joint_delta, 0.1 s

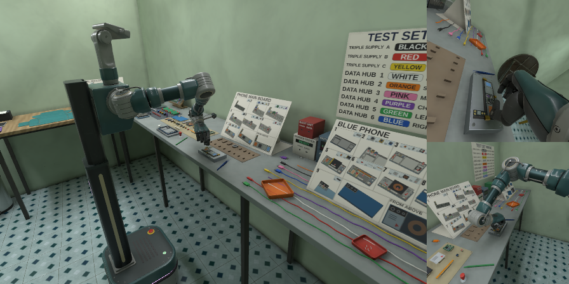R joints 101 21 -132 100 -83 111 3, 430 -205 50, -12 -37 -92, -31 -87 39, 8, tips 18 30 106, 18 63 108, 6 43 74, -10 40 66, -21 39 60. Torso joints 692. Base. Camera -192 -1189 565, 51 76 -39, 82 -58 -5

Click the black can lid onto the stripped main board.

R500491490489509509495500t500500500i500500500m500500500r500500500l500500500 B500500500
